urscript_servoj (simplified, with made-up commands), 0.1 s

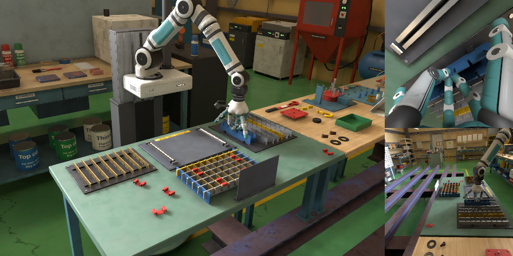R joints -22 36 105 0 39 -68, 544 200 43, 0 0 -100, 0 100 0, 2, tips 0 -8 147, 106 -35 135, 6 7 148, -6 7 148, -106 -35 135. Torso joints 721. Base. Camera 1586 -851 703, -73 55 -41, 59 81 3
servoj([-0.3917, 0.6227, 1.8397, -0.0004, 0.6803, -1.1788])
rq_move(252)
set_thumb([0.000, -0.008, 0.147])
set_index([0.106, -0.035, 0.135])
set_middle([0.006, 0.007, 0.148])
set_ring([-0.006, 0.007, 0.148])
set_little([-0.106, -0.035, 0.135])
set_torso([0.721])
set_base([0.000, 0.000, 0.0000])

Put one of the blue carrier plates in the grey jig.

servoj([-0.3918, 0.6180, 1.8398, -0.0008, 0.6841, -1.1783])
rq_move(255)
set_thumb([0.000, 0.003, 0.140])
set_index([0.100, -0.033, 0.139])
set_middle([-0.001, -0.002, 0.141])
set_ring([0.001, -0.002, 0.141])
set_little([-0.100, -0.033, 0.139])
